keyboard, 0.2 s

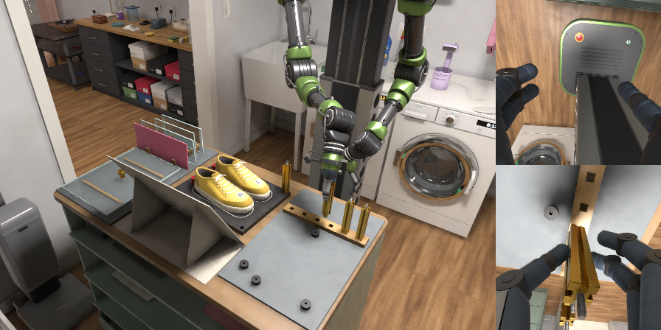R 250 734 948, 1 100 3, 32 -3 95, 21, tips 0 -17 145, 12 28 146, -12 15 145. L 383 922 1240, 0 100 0, -81 0 59, 83, tips 0 51 145, 12 -49 147, -12 -50 146. Base. Camera 1748, 0 55 83, 100 0 0

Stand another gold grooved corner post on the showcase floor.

R> a50 r18 w17 e8 x15
